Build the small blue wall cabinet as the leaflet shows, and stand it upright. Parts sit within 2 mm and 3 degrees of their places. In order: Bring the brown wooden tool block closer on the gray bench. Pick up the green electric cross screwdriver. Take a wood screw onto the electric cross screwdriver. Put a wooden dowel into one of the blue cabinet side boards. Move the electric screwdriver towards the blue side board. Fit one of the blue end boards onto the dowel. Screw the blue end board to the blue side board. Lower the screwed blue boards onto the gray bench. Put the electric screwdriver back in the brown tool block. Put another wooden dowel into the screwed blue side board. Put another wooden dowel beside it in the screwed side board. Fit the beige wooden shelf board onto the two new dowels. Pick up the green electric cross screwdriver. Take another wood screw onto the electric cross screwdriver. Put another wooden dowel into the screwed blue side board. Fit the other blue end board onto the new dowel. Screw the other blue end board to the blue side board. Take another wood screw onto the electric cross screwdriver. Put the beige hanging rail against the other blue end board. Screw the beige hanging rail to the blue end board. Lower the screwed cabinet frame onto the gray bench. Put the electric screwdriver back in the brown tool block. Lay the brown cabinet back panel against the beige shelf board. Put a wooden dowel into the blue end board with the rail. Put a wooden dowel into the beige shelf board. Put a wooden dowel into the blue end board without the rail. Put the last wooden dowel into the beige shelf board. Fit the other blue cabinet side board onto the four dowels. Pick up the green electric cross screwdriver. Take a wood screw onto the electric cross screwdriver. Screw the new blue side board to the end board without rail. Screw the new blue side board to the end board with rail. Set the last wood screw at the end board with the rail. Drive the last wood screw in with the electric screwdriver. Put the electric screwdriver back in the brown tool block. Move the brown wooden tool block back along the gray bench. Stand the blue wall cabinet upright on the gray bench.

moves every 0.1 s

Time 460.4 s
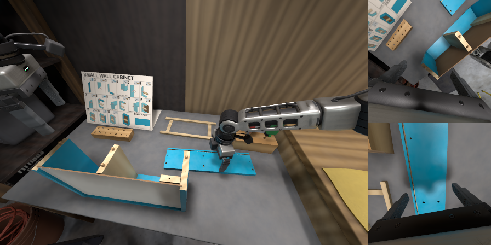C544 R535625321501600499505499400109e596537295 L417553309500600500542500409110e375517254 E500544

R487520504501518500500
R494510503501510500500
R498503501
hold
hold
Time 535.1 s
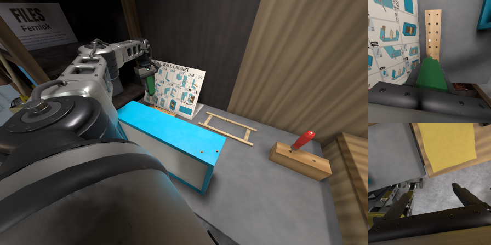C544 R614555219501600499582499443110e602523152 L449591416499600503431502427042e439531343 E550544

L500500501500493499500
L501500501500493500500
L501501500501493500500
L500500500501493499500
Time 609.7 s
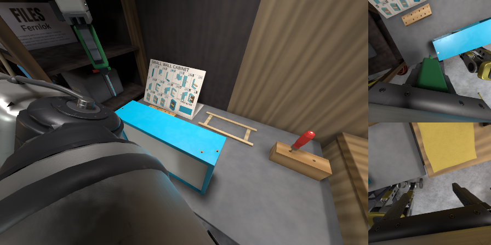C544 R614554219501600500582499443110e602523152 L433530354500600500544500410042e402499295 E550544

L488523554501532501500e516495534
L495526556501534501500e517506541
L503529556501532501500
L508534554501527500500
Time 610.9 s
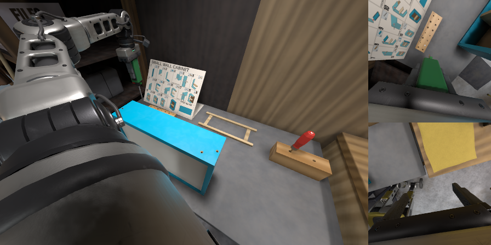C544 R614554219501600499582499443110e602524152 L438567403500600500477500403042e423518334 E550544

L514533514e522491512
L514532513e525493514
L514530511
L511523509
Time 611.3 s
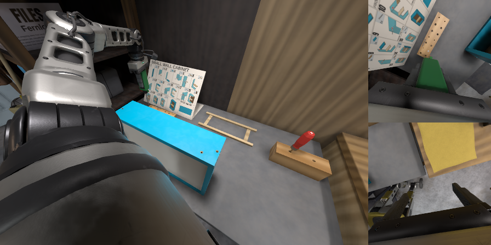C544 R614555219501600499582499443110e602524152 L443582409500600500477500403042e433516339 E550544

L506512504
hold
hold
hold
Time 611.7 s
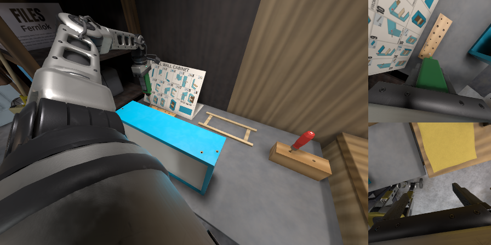C544 R614555219501600499582499443110e602524152 L445587410500600500477500403042e435517340 E550544

L500499500
hold
hold
L499501500
L499503500
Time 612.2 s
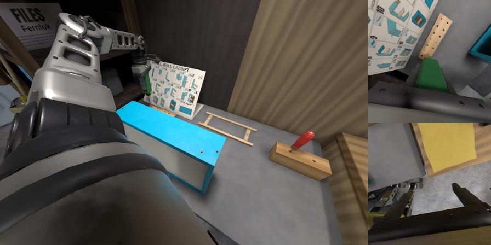C544 R614555219501600499582499443110e602524152 L445587410500600500477500403042e435517340 E550544

L498506499
L498508499
L498508499
L500506500
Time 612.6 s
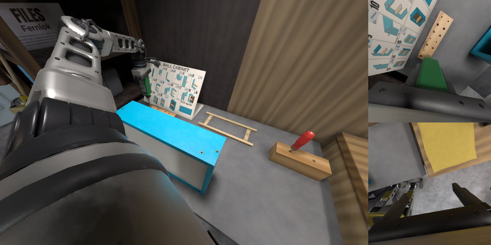C544 R614555219501600499582499443110e602524152 L444590410500600500477500403042e435518340 E550544

L500505500
L500506500
L499507500
L499507500
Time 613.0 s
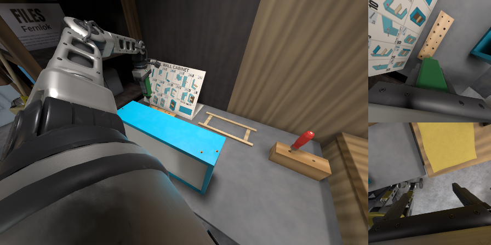C544 R614555219501600500582499443110e602524152 L445591411500600501477501403042e436519341 E550544

hold
hold
hold
hold
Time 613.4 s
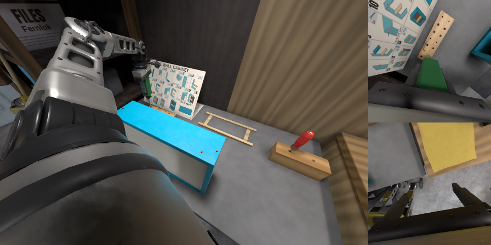C544 R614555219500600500582499443110e602524152 L444591411500600501477501403042e436519341 E550544

hold
hold
L499503499
L499500500
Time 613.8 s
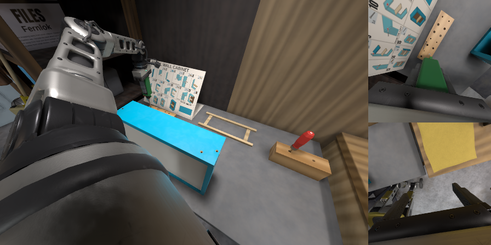C544 R614555219500600500582499443110e602524152 L444591411500600501477501403042e435519341 E550544

L499494500
L500488499
L501485499
L500488500
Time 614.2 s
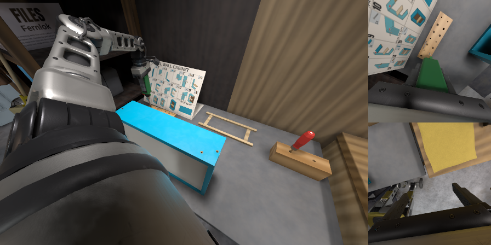C544 R614555219501600499582499443110e602524152 L444588410500600500477500403042e435517340 E550544

hold
hold
hold
hold
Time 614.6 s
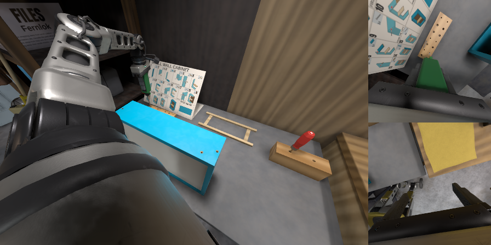C544 R614555219501600499582499443110e602524152 L444587410500600500477500403042e435517340 E550544

hold
hold
hold
L500492500
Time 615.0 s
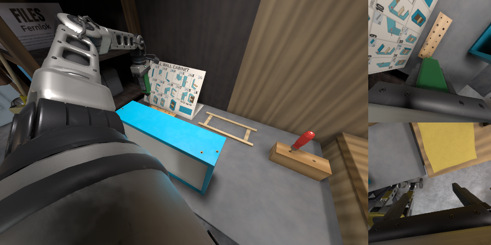C544 R614555219501600499582499443110e602524152 L444586410500600500477500403042e435517340 E550544

L500484500
L500475500
L500469499
L500466499
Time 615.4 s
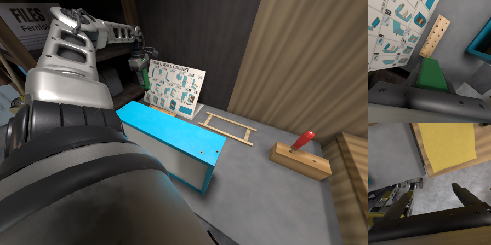C544 R614555219501600499582499443110e602524152 L444579410500600500477500403042e434514339 E550544

L500467499
L500473500
L500481500
L500490500
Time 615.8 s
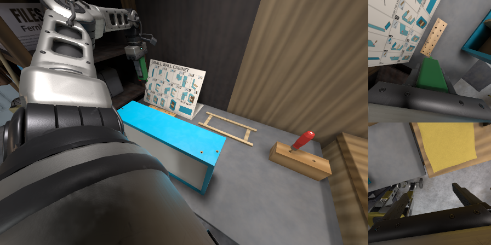C544 R614555219501600499582499443110e602524152 L444566410500600500477500403042e436510338 E550544

hold
hold
hold
L507491493500501500500
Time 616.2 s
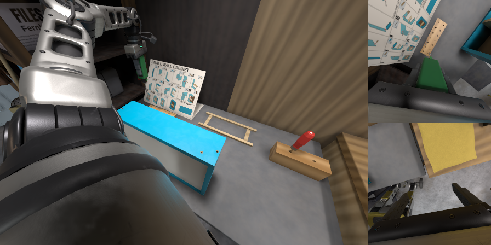C544 R614555219501600499582499443110e602524152 L444565410500600500477500403042e436509338 E550544

L514482485500502500500
L523472476500503500500
L529466467500503500500
L532464463500503500500
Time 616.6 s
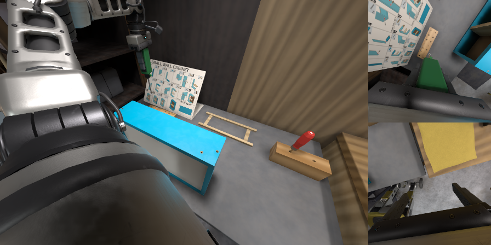C544 R614555219501600499582499443110e602524152 L455553399500600501473501404042e429504333 E550544

L533465461499503500500
L533468458499503500500
L532470456499503500500
L532472455499504500500
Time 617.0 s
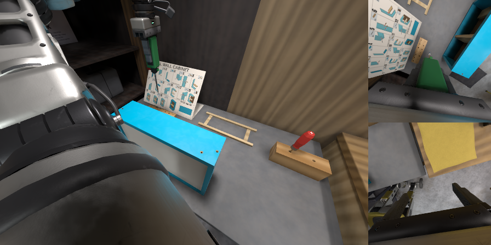C544 R614555219501600499582499443110e602524152 L469540382500600500468500405042e425497326 E550544

L532474454499504500500
L531477452499504499500
L530478450499503499500
L531480449499503500500
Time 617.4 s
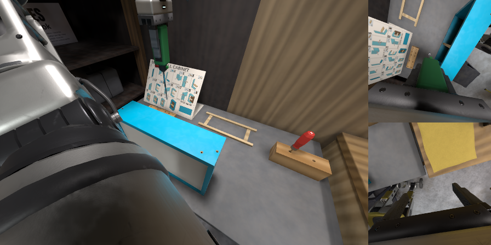C544 R614555219501600499582499443110e602524152 L482531361500600500463500407042e425490320 E550544

L531483448499504500500
L529486447499504499500
L528487447499504499500
L528489445499504500500
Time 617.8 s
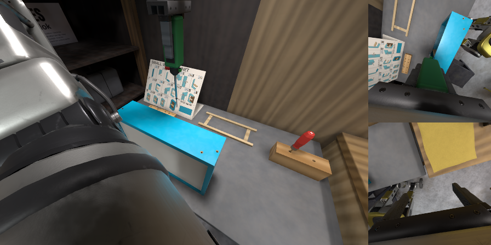C544 R614555219501600499582499443110e602524152 L494525339500600500458500409042e427482314 E550544

L528492444499504500500
L526495443499503499500e512489495
L524497443499503499500e514494504
L524499444498504500500e518495508
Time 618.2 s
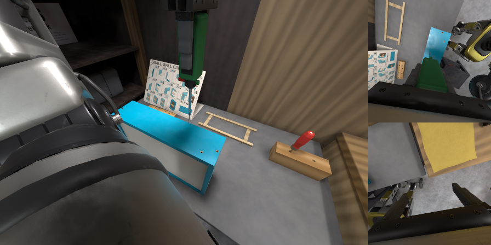C544 R614555219501600499582499443110e602524152 L505523315500600501454500411042e432477311 E550544

L523501445498504500500e523495510
L518503454e521497511
L511502466499502499500e516497507
L506501481
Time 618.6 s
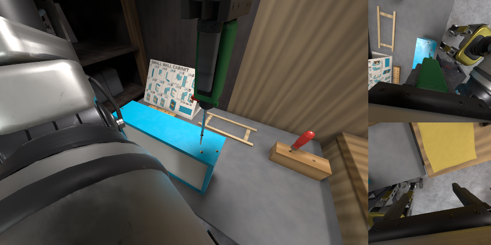C544 R614555219501600499582499443110e602524152 L511524299500600500451500413042e440474314 E550544

hold
hold
L501499501499500500500
hold
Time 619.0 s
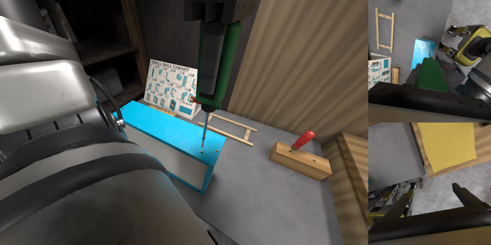C544 R614555219501600499582499443110e602524152 L511524298500600499450499413042e441474315 E550544

hold
hold
L500505500
L501511499
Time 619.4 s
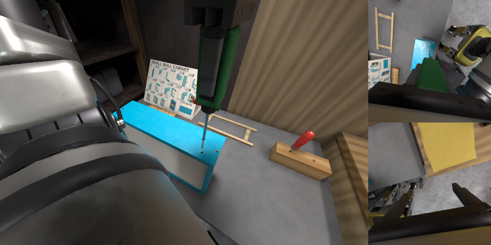C544 R614555219501600499582499443110e602524152 L511526298500600499450499413042e441474315 E550544

L501508499
L500502500
L500501500
L500503500
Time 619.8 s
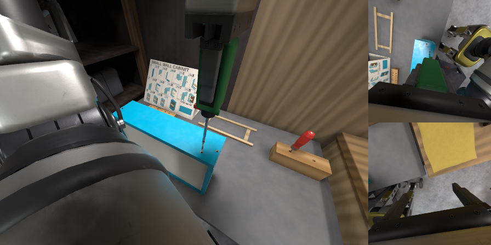C544 R614555219501600499582499443110e602524152 L512528298500600499450499413042e442474315 E550544

L500505500
L500507500
L500508500
L500508500
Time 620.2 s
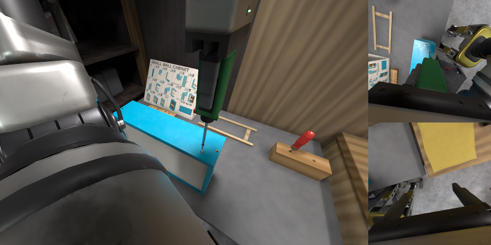C544 R614555219501600499582499443110e602524152 L512531298500600499450499413042e442475316 E550544

L500506500
L499504500
hold
hold
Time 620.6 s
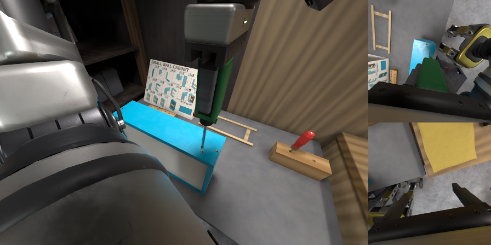C544 R614555219501600499582499443110e602524152 L512534298500600499450499413042e442475316 E550544

hold
hold
hold
L500500499
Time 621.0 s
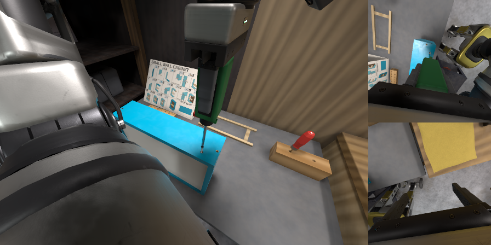C544 R614555219501600499582499443110e602524152 L512533298500600499450499413042e442475316 E550544

hold
L500501500
hold
L500500500
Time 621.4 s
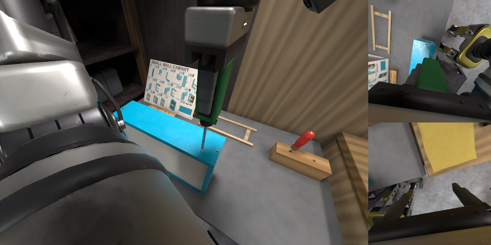C544 R614555219501600499582499443110e602524152 L512534298500600499450499413042e442475317 E550544

L500501500
hold
L500501500
hold
hold
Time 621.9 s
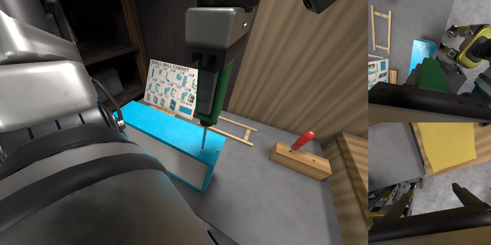C544 R614555219501600500582499443110e602524152 L512534298500600499450499413042e442475317 E550544

hold
hold
L500502500
L500503500
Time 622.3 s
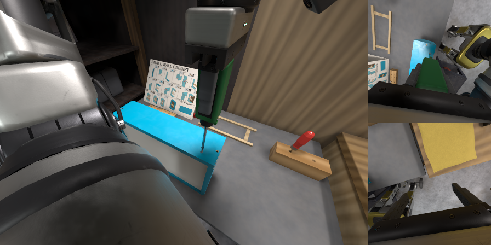C544 R614555219501600499582499443110e602524152 L512534298500600499451499413042e442475317 E550544

L499506500
L499509500
L499510501
L499511501
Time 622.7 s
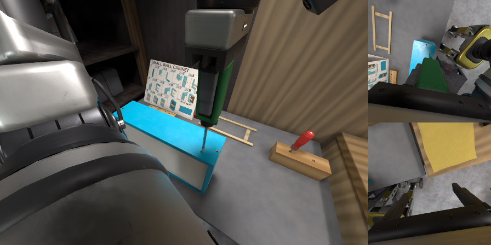C544 R614555219501600500582499443110e602524152 L512534298501600499451500413042e442475317 E550544

hold
hold
hold
hold
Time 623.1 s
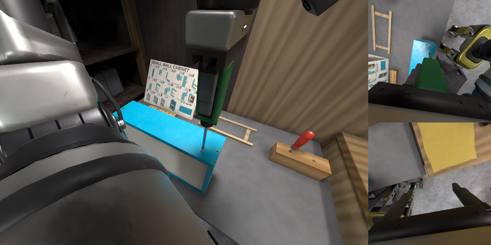C544 R614555219501600500582499443110e602524152 L512534298501600499451500413042e442475317 E550544

hold
L500511501
hold
hold
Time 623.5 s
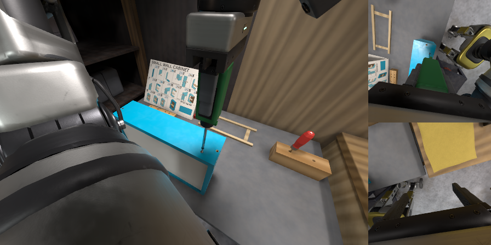C544 R614555219501600500582499443110e602524152 L512535298500600499451500413042e442475317 E550544

hold
hold
hold
hold
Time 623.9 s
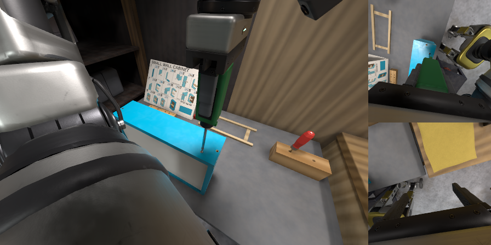C544 R614555219501600500582499443110e602524152 L512535298500600499451500413042e442475317 E550544

L499509501
L499509501
L499510500
L500510500
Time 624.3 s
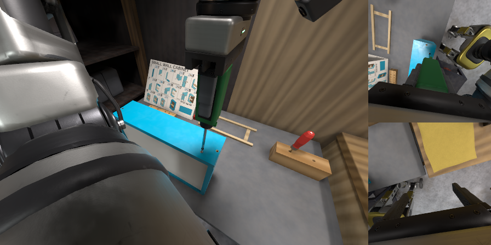C544 R614555219501600500582499443110e602524152 L512536298501600499451500413042e442475317 E550544

L500510501
L500510501
L499511501
hold
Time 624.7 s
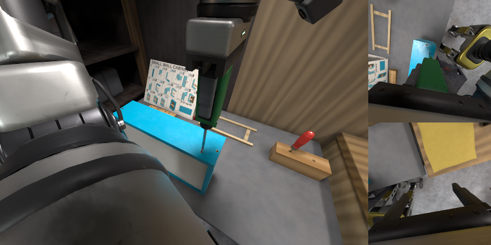C544 R614555219501600500582499443110e602524152 L512536298500600499451500413042e442475317 E550544

hold
hold
L500510501
L500510500
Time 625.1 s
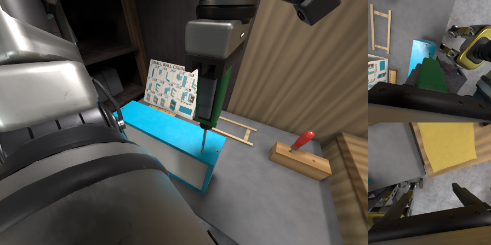C544 R614555219501600500582499443110e602524152 L512536298501600499451500413042e442475317 E550544

L500511500
hold
hold
L499510501
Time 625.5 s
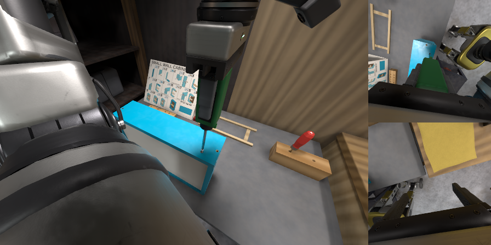C544 R614555219501600500582499443110e602524152 L512537298500600500451500413042e443475317 E550544

L499510501
L499511501
hold
hold
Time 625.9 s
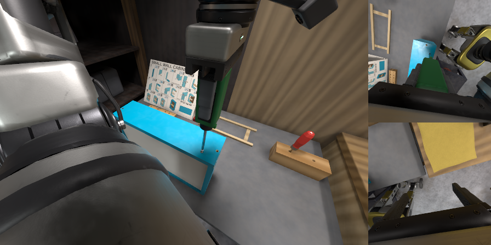C544 R614555219501600500582499443110e602524152 L512537298501600499452500413042e442475317 E550544

hold
hold
L500510500
hold
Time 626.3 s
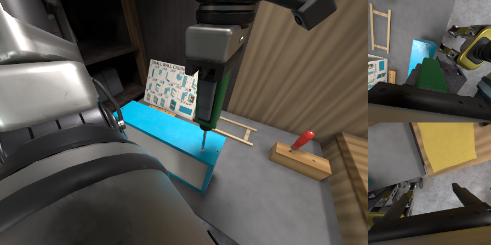C544 R614555219501600500582499443110e602524152 L512537298501600499452500412042e443475317 E550544

L499510501
L499511501
hold
hold
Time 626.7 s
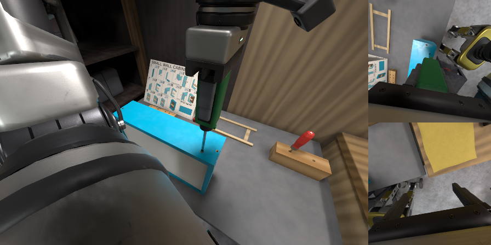C544 R614555219501600500582499443110e602524152 L512538298501600499452500412042e443475317 E550544

hold
L500511500
hold
hold
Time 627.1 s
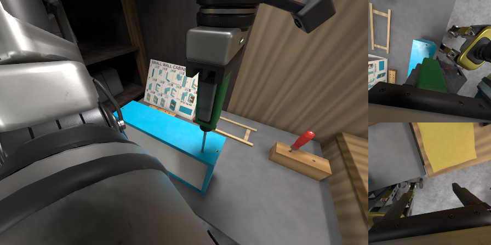C544 R614555219501600500582499443110e602524152 L512538298500600499452500412042e443475317 E550544

L499511501
hold
hold
hold
